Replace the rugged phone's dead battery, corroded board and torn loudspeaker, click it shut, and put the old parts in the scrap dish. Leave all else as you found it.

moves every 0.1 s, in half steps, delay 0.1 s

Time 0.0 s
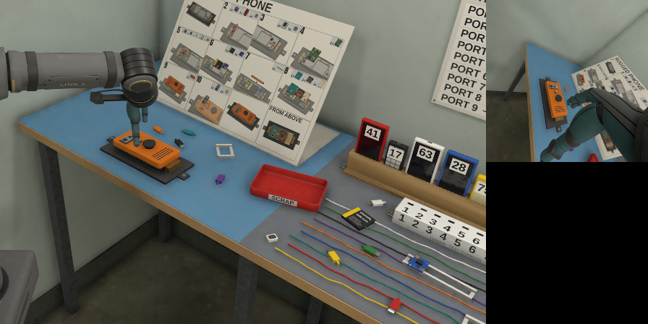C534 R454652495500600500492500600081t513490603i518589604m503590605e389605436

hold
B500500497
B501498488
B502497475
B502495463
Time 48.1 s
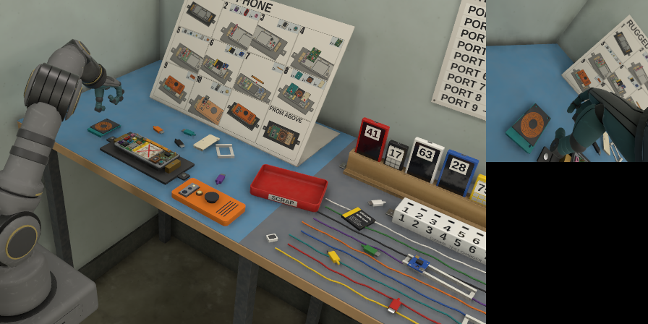C534 R427682566502600503558497581014t514520591i514556592m505537562e422618467

R596498432503500497500i501496500
R596502432t500504500
R589508438503500497500t499495499i500496499
R575520449t500496500i500499500
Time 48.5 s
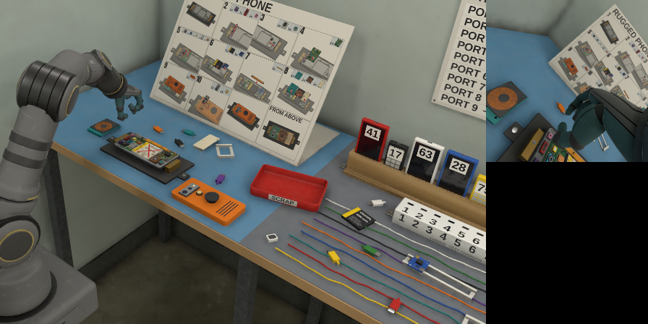C534 R441682556503600504558495581008t514524591i515553592m505537562e423613457

R555536463t501502500
R535546474t500502499i500498499
R520544486t500501500i499500500
R508532494t499500500i500499500e511506504
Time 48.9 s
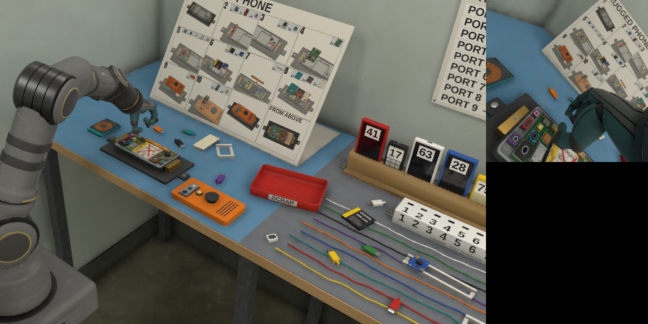C534 R449689551504600505558494581008t514524590i515552591m505537562e424612455

R503518497t500503499i500497499m500500499
Rt500501500i500501500m500500501
Rt501502500i500501500m500500501
hold
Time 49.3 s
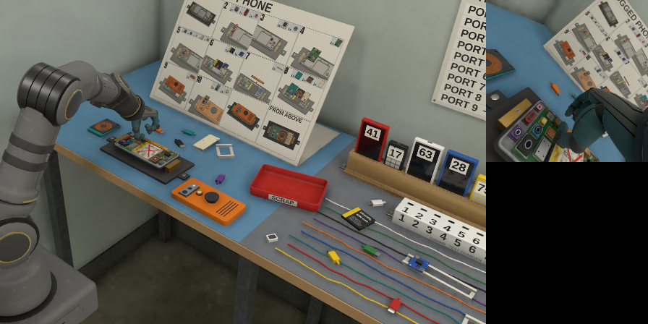C534 R449691551504600505558494581007t515526590i515553591m505537563e425613455

Rt500501500
hold
R501506502503500500500
R501512502
R502516499
R502516499
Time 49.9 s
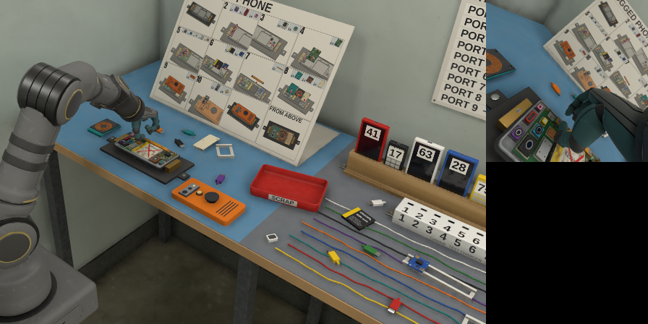C534 R449693551504600506558493581006t515526590i515553592m505537563e425613456

hold
hold
hold
Rt500501501i500498500
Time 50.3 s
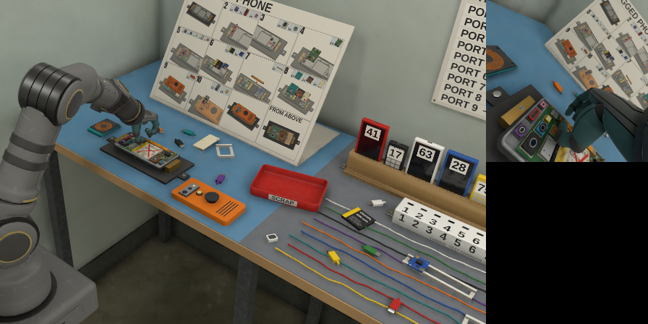C534 R449694551504600506558493581006t514526590i515553592m505537563e425613456

Rt500503501i500495500
R503502500
Rt500503500i500495500
Rt500503500i501495500
Rt500501500i501495500
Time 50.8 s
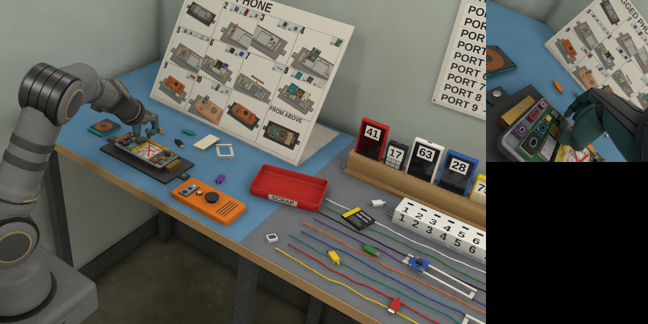C534 R449694551504600506558493581001t514529590i515548592m505537563e425613456

Rt500498500i501495499
Rt501503498i501496497m500500499
Rt501508496i501493495m500500497
Rt502512494i502490493
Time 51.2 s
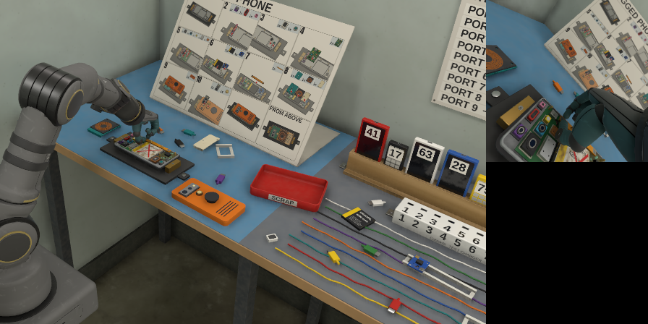C534 R449694551504600506558493581000t515528590i516546592m505537562e425613456

R500502500t501512494m500500497
Rt502513494m500500497
hold
Ri503489493m500500497
hold
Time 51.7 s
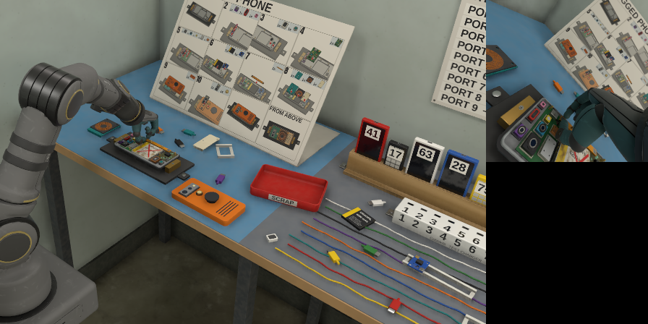C534 R449694551504600506558493581000t514529590i515546592m505537557e425613456

hold
R502494499t502512494m500500498
R502486499
R502478499
R499472498m500501498
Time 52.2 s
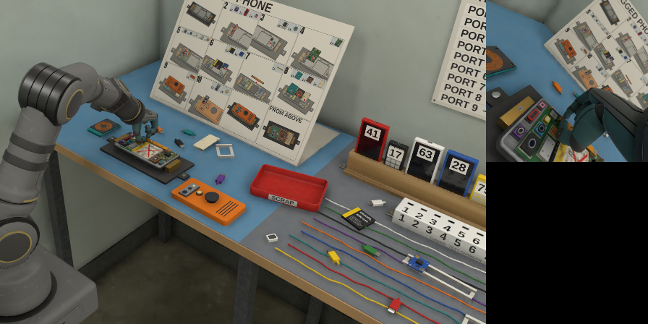C534 R449693551504600506558493581000t514529591i515546592m505537554e425613455

R494464502
R485458504
R468462508
R449470513
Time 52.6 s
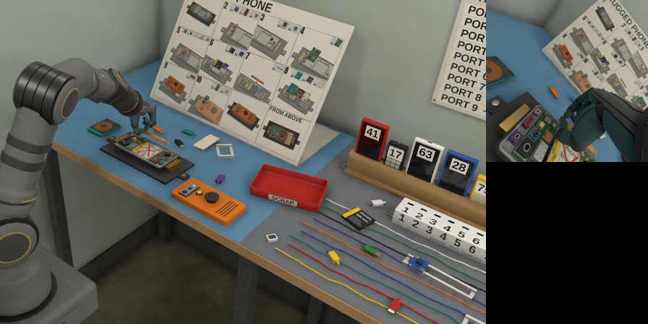C534 R447686551504600506558493581000t514529591i515546592m505538553e423611454

R424484518
R407492522
R392498526
R383498528
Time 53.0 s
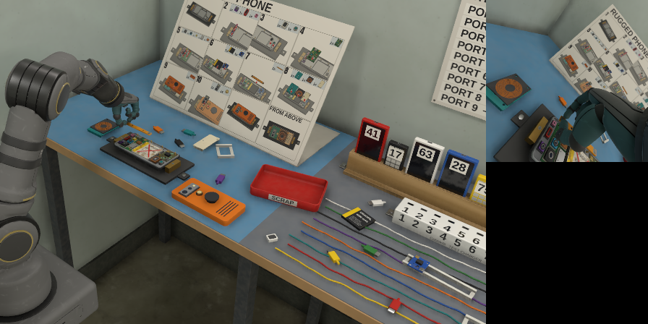C534 R432684555504600506558493581000t514529591i515546592m505538553e419611456

R379500529
R379500529e483516542
R383506528e484522547
R389512526
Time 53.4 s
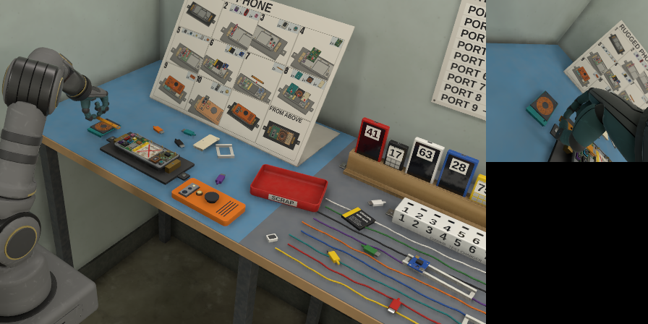C534 R411685560504600506558493581000t514529591i515546592m505538553e416614463

R407530522
R426544517
R450558512
R469562507
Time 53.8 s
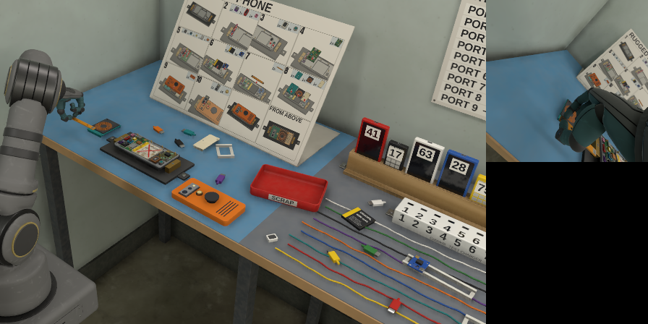C534 R397691563504600506558493581000t515529591i515546592m505538553e412618471

R484556503
R494544499
R500530500
R502520499
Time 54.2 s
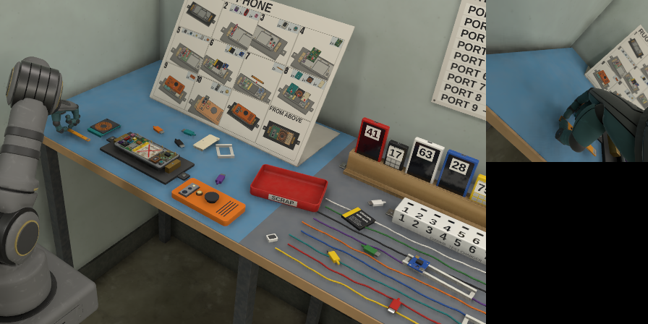C534 R395700564504600506558493581000t515529591i515546592m505538553e411621474

R502512499
R502504499
hold
hold
Rt501506497i501494497
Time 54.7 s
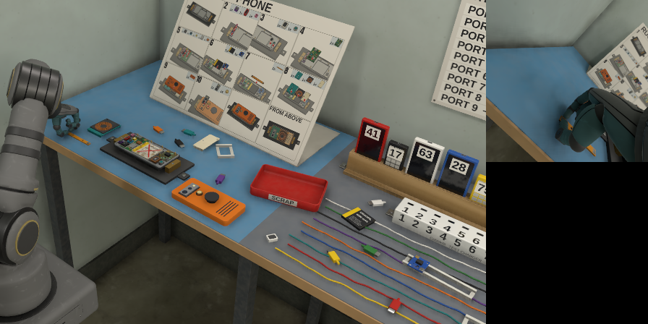C534 R395701564504600506558493581000t515529591i515546592m505538553e411621475

Rt500500499i500499500
Rt500499500i500501500
Rt500498500i500502500
Rt500497500i500503500
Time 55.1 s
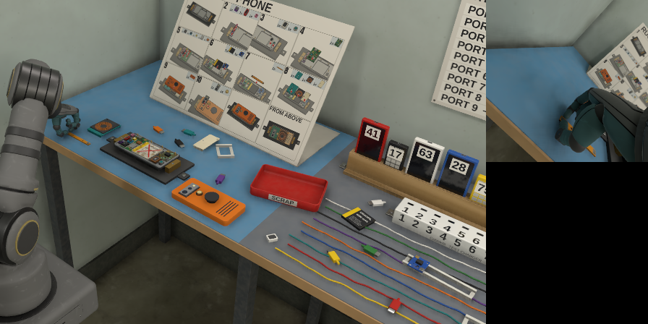C534 R395701564504600506558493581002t515528590i515547592m505538553e411621475

Rt500495500i499507499m500499503
Rt500497500m500499506
Rt500499500m500498506
Rm500500506
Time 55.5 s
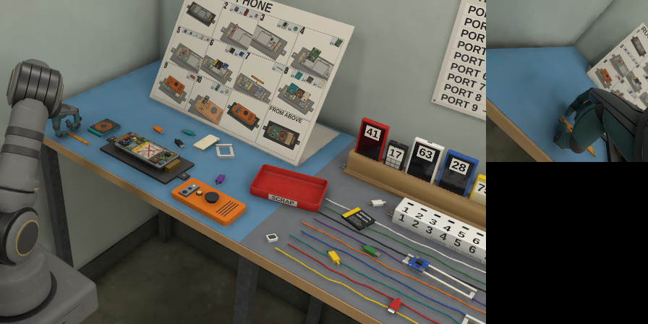C534 R395701564504600506558493581008t515524590i515553591m505536558e411621475

Rm500500504
Rm500500502
Rm500500501
Rm500500501
hold
R503492500
R503482500
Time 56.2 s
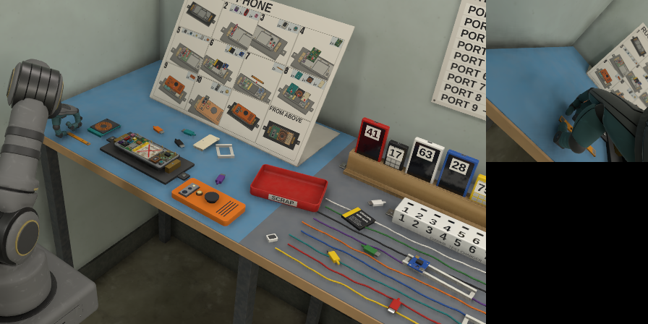C534 R395701564504600506558493581008t514525590i515554591m505536562e411621475

R503464500
R503446497
R512428493
R527416488
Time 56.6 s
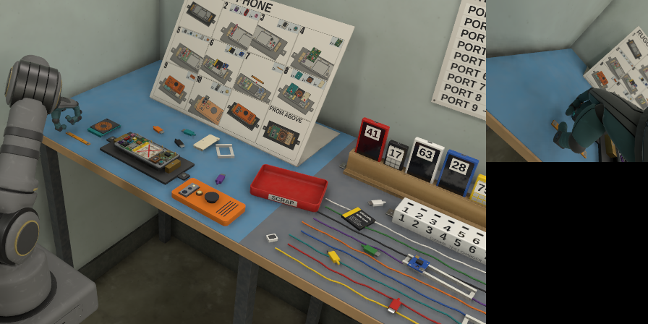C534 R395693564504600506558493581008t514525590i515554591m505536562e411619472

R549418478497500500500
R572430467e520466442
R592452458496500501500
R609474453
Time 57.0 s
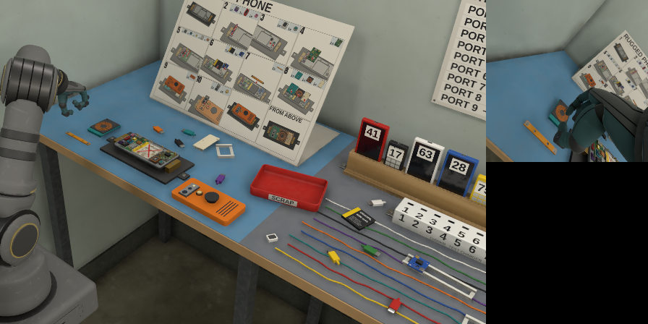C534 R406681559504600505558494581008t514525590i515554591m505536562e414613462

R616488449496500501500
R619496447
R621498445496500501500
R621500445494502499500
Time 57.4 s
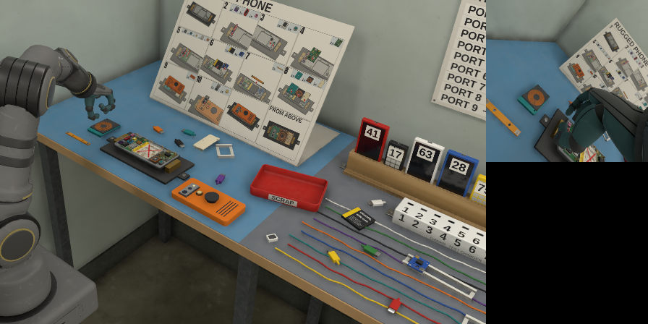C534 R426680550503600503558496581008t514525590i515554591m505536562e415608451

R618500448
R610504451
R595514458497500500500
R573530466
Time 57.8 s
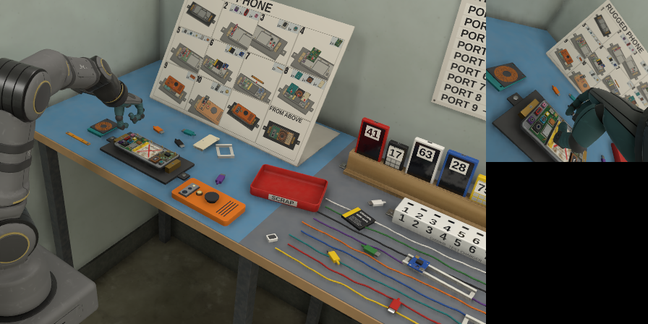C534 R445680541503600501558497581008t514525590i515554591m505536562e415607446

R549540478
R527542488
R512532496
hold
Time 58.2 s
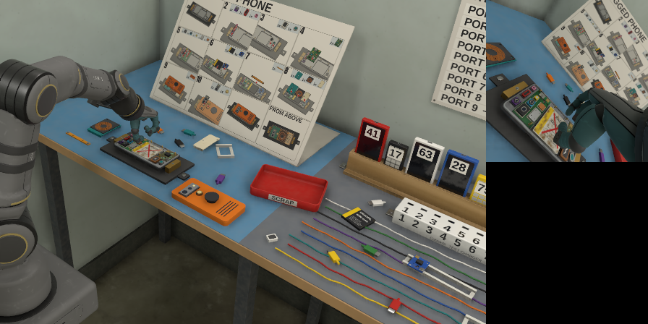C534 R451687539503600500558498581008t514525590i515554591m505536562e418608447

hold
hold
R502500499498500501500
hold
hold
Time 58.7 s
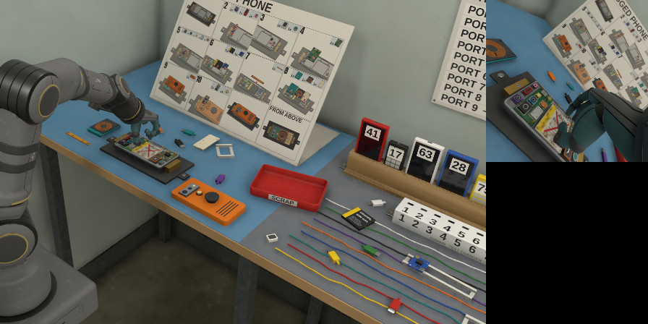C534 R451688538503600500558498581008t514525590i515554591m505536562e418608447

hold
hold
R501500502t500498504i499504505m500500504
Rt500488511i499514512m499505519
Rt500477514i501526513m498524537
